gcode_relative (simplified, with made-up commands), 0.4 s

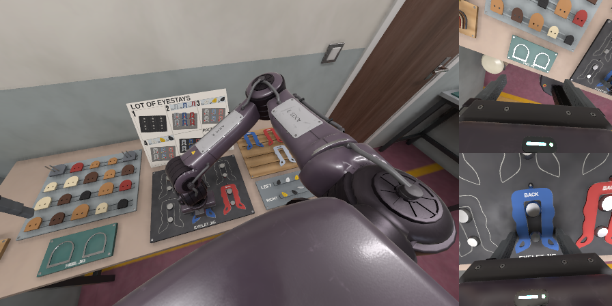R 333 -44 16, 5 -1 -100, -28 -96 0, 77. L 445 362 273, 0 0 -100, 0 -100 0, 110. Base. Head -31 53. Camera 119 -37 632, 51 -32 -80, -52 -85 0

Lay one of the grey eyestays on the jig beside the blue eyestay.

T1 G91 G1 X0.8 Y-1.7 Z15.5 A0.0 B0.1 C-0.4 S83.5
